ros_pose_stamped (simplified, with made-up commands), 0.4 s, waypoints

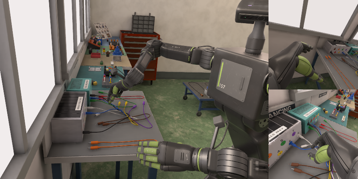R 522 -387 114, 45 -3 -89, -6 -100 1, 7, tips 15 31 124, 16 62 125, 6 44 74, -10 40 66, -21 39 59. L 526 162 191, -2 -85 -53, -96 17 -23, 96, tips 15 12 123, 21 -106 124, 4 -106 125, -13 -107 122, -28 -104 102. Base. Camera 833 653 602, -37 -86 -36, -92 38 6
right_pose: {position: {x: 0.5217, y: -0.3868, z: 0.1142}, orientation: {x: 0.973, y: -0.028, z: 0.230, w: 0.011}}
right_gripper: {position: 0.0065}
right_thumb: {thumb_x: 0.0147, thumb_y: 0.0314, thumb_z: 0.1241}
right_index: {index_x: 0.0157, index_y: 0.0619, index_z: 0.1252}
right_middle: {middle_x: 0.0061, middle_y: 0.0439, middle_z: 0.0741}
right_ring: {ring_x: -0.0099, ring_y: 0.0401, ring_z: 0.0661}
right_little: {little_x: -0.0214, little_y: 0.0388, little_z: 0.0595}
left_pose: {position: {x: 0.5262, y: 0.1617, z: 0.1908}, orientation: {x: 0.519, y: -0.704, z: 0.384, w: 0.295}}
left_gripper: {position: 0.0960}
left_thumb: {thumb_x: 0.0150, thumb_y: 0.0120, thumb_z: 0.1231}
left_index: {index_x: 0.0211, index_y: -0.1057, index_z: 0.1242}
left_middle: {middle_x: 0.0040, middle_y: -0.1062, middle_z: 0.1253}
left_ring: {ring_x: -0.0126, ring_y: -0.1069, ring_z: 0.1215}
left_little: {little_x: -0.0282, little_y: -0.1044, little_z: 0.1022}
base: {forward: 0.0000, left: 0.0000, turn_left: 0.000}

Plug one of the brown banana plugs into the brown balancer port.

right_pose: {position: {x: 0.5237, y: -0.3261, z: 0.0810}, orientation: {x: 0.973, y: -0.005, z: 0.229, w: 0.004}}
right_gripper: {position: 0.0071}
right_thumb: {thumb_x: 0.0147, thumb_y: 0.0312, thumb_z: 0.1241}
right_index: {index_x: 0.0150, index_y: 0.0624, index_z: 0.1252}
right_middle: {middle_x: 0.0057, middle_y: 0.0439, middle_z: 0.0737}
right_ring: {ring_x: -0.0100, ring_y: 0.0401, ring_z: 0.0659}
right_little: {little_x: -0.0210, little_y: 0.0388, little_z: 0.0593}
left_pose: {position: {x: 0.5265, y: 0.1622, z: 0.1906}, orientation: {x: 0.519, y: -0.704, z: 0.384, w: 0.296}}
